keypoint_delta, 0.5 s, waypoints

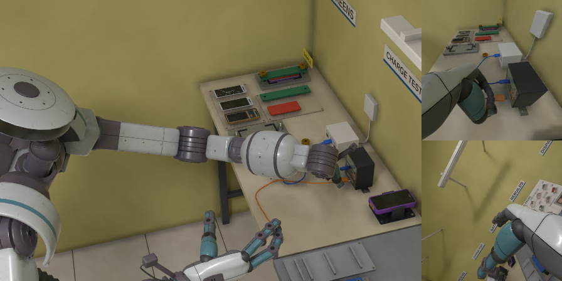R -4 981 944, 33 -8 94, 94 -5 -34, 119, tips 21 -14 152, 30 130 154, 6 130 155. L 307 1448 1555, 44 89 6, 40 -14 -90, 0, tips 25 -49 133, 28 -65 136, 8 -56 78. Base. Camera 1483, -4 63 78, 100 7 0

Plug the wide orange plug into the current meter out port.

R500500500 L502502508511493487508498485t501491495i502510493m500500500 B500500500
